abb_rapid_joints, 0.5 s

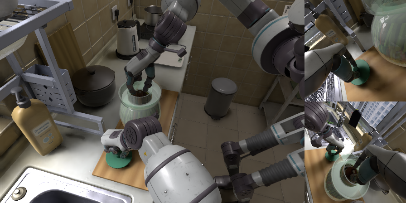R joints -21 142 61 120 76 -54 68, 687 -32 224, 2 -1 -100, 93 35 2, 14, tips 22 34 153, 24 81 155, 9 55 80. L joints 101 51 -71 110 57 -66 37, 766 148 54, 0 0 -100, -92 39 0, 6, tips 22 -40 153, 24 -78 154, 9 -55 79. Torso joints 356. Base. Camera 659 536 707, -3 -72 -70, -100 2 3
T_ROB_R: MoveAbsJ [-21.0,141.6,61.3,120.4,75.7,-53.9,67.5], vmax, fine, tool0;
T_ROB_R: g_MoveTo 14.1;
T_ROB_R: Set_thumb [22.4,33.8,153.5];
T_ROB_R: Set_index [23.7,81.4,154.7];
T_ROB_R: Set_middle [8.9,55.3,79.6];
T_ROB_L: MoveAbsJ [101.1,50.8,-70.6,110.4,57.2,-66.3,37.1], vmax, fine, tool0;
T_ROB_L: g_MoveTo 6.0;
T_ROB_L: Set_thumb [21.6,-40.1,152.7];
T_ROB_L: Set_index [24.2,-77.9,154.5];
T_ROB_L: Set_middle [9.1,-55.2,79.2];
Set_torso [355.7];
Set_base [0.0,0.0,0.0];

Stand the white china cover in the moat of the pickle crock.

T_ROB_R: MoveAbsJ [-16.0,133.4,61.7,122.3,82.4,-56.1,58.3], vmax, fine, tool0;
T_ROB_R: g_MoveTo 24.9;
T_ROB_R: Set_thumb [21.7,25.7,153.5];
T_ROB_R: Set_index [21.8,90.6,154.7];
T_ROB_R: Set_middle [9.0,54.9,90.1];
T_ROB_L: MoveAbsJ [109.1,49.7,-67.3,111.1,64.8,-74.4,36.5], vmax, fine, tool0;
T_ROB_L: g_MoveTo 0.0;
T_ROB_L: Set_thumb [23.7,-62.0,145.2];
T_ROB_L: Set_index [27.5,-55.2,146.5];
T_ROB_L: Set_middle [9.1,-55.2,79.1];
Set_base [0.2,0.0,0.0];
